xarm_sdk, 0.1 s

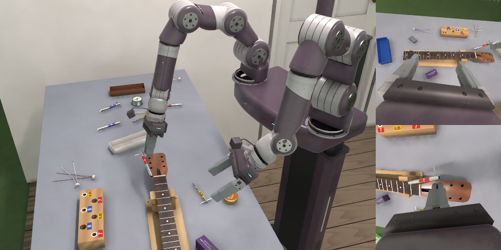R 476 -224 147, 32 11 -94, -14 -98 -16, 3. L 456 166 282, 66 -38 -64, -50 -87 0, 94. Camera 943 837 1039, -42 -71 -56, -85 52 -1
right.set_servo_cartesian([476.3, -224.3, 146.7, -170.4, -17.3, -11.1])
right.set_gripper_position(24)
left.set_servo_cartesian([456.4, 166.0, 281.7, 179.6, -50.1, -29.6])
left.set_gripper_position(850)

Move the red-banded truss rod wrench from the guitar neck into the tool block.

right.set_servo_cartesian([503.7, -211.6, 157.8, -177.1, -21.5, -2.8])
right.set_gripper_position(0)
left.set_servo_cartesian([457.6, 193.3, 281.9, 179.6, -50.1, -25.0])
